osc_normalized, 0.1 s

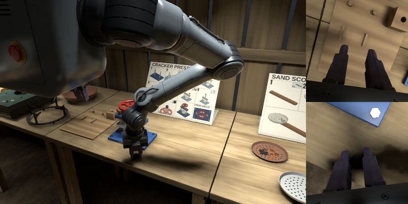R 260 -97 22, 23 15 -96, 55 -83 0, 23. L 401 286 153, 30 3 -95, 11 -99 0, 31. Base. Camera -368 -486 595, 82 40 -42, 43 -90 -2

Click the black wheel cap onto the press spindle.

[0.004, 0.001, 0.112, 0.000, 0.000, 0.000, 1.00, 0.000, 0.000, 0.000, 0.000, 0.000, 0.000, 0.35, 0.000, 0.000, 0.000]
